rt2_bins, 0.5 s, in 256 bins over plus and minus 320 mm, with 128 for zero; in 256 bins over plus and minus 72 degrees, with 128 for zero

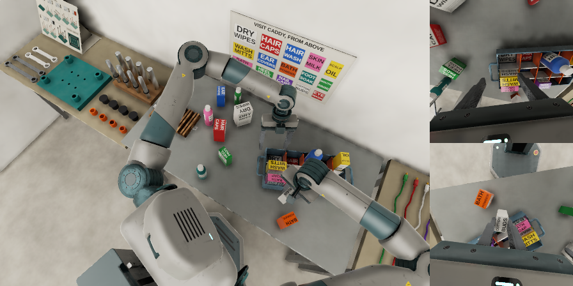R 455 -110 970, 0 1 -100, 4 100 1, 32. L 561 67 977, -19 -19 -96, 70 -72 0, 91. Base. Camera 116 -85 1890, 27 33 -90, 73 -68 -3

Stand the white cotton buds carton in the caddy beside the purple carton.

0 165 108 140 128 128 84 197 143 172 127 137 119 145 73 128 128 128
